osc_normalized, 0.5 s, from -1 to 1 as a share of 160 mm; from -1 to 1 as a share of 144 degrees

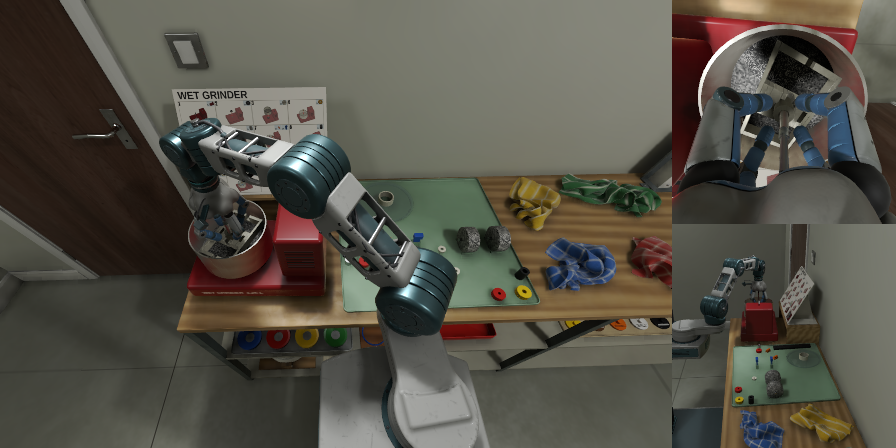R 469 446 180, 0 0 -100, 66 75 0, 47, tips 0 -33 157, 33 0 157, 0 33 157, -33 0 157. Base. Camera 15 163 774, 62 0 -79, -1 -100 0

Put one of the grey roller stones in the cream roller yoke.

[0.007, -0.106, 0.571, 0.000, -0.001, -0.010, 0.00, 0.000, -0.080, 0.000, 0.079, 0.000, 0.000, 0.000, 0.083, 0.000, -0.079, 0.000, 0.000, 0.000, 0.000, 0.000]
